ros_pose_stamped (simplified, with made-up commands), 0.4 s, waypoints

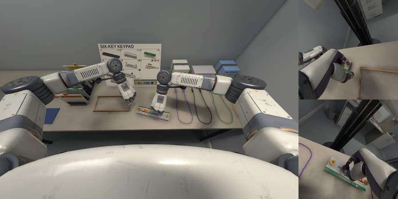R 380 -68 65, 0 0 -100, -97 25 0, 8, tips 16 31 124, 16 63 125, 6 45 63, -10 43 56, -22 42 51. L 436 131 93, 0 0 -100, 82 57 0, 16, tips 15 -25 124, 15 -69 126, 7 -44 74, -10 -40 66, -22 -39 59. Base. Head 0 58. Camera 119 0 627, 53 0 -85, 0 -100 0
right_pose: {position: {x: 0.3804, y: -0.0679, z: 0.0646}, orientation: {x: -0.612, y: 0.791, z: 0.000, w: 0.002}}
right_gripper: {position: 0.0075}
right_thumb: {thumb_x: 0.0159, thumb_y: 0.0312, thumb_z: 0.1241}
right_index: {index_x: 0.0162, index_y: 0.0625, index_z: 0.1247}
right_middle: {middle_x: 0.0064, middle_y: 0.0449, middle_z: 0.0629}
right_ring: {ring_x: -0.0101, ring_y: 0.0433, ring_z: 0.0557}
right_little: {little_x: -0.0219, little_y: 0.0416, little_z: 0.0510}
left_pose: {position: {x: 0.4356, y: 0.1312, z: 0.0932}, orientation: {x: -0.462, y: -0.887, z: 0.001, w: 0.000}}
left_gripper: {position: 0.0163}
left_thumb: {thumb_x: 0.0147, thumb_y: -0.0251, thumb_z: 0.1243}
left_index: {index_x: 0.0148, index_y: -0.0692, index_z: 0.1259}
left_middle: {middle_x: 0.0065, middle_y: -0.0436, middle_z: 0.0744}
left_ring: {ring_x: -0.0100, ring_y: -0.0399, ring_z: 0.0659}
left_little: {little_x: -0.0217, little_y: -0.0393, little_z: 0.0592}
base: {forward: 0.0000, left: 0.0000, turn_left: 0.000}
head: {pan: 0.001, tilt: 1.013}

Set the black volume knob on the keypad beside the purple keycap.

right_pose: {position: {x: 0.3784, y: -0.0759, z: 0.0646}, orientation: {x: -0.611, y: 0.792, z: -0.001, w: 0.002}}
right_gripper: {position: 0.0000}
right_thumb: {thumb_x: 0.0173, thumb_y: 0.0439, thumb_z: 0.1206}
right_index: {index_x: 0.0178, index_y: 0.0504, index_z: 0.1209}
right_middle: {middle_x: 0.0064, middle_y: 0.0449, middle_z: 0.0628}
right_ring: {ring_x: -0.0104, ring_y: 0.0428, ring_z: 0.0558}
right_little: {little_x: -0.0212, little_y: 0.0408, little_z: 0.0518}
left_pose: {position: {x: 0.4356, y: 0.1319, z: 0.0924}, orientation: {x: -0.462, y: -0.887, z: 0.001, w: 0.000}}
left_gripper: {position: 0.0171}
left_thumb: {thumb_x: 0.0148, thumb_y: -0.0252, thumb_z: 0.1243}
left_index: {index_x: 0.0147, index_y: -0.0688, index_z: 0.1258}
left_middle: {middle_x: 0.0057, middle_y: -0.0436, middle_z: 0.0746}
left_ring: {ring_x: -0.0100, ring_y: -0.0399, ring_z: 0.0660}
left_little: {little_x: -0.0210, little_y: -0.0388, little_z: 0.0594}
base: {forward: 0.0000, left: 0.0001, turn_left: 0.000}
head: {pan: 0.015, tilt: 1.011}
